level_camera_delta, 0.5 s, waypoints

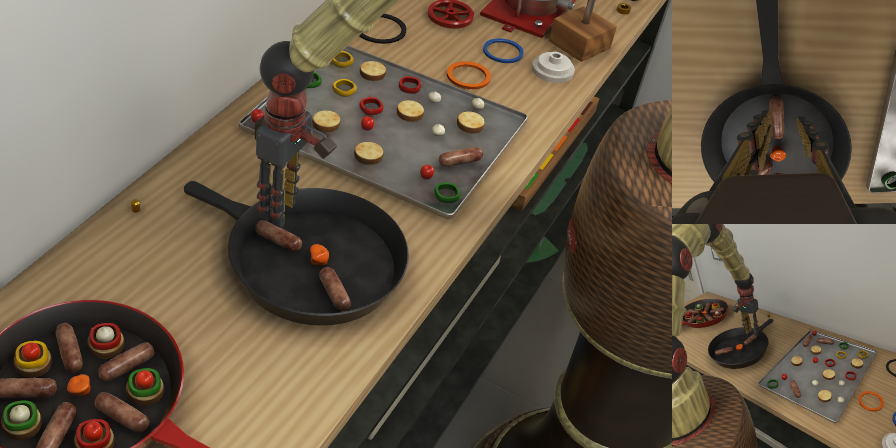R -12 1146 1262, 0 100 0, 52 0 86, 42. Base. Camera 1226, 5 68 73, 100 -7 0

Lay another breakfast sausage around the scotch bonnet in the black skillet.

R506486698499486499500 B500500500
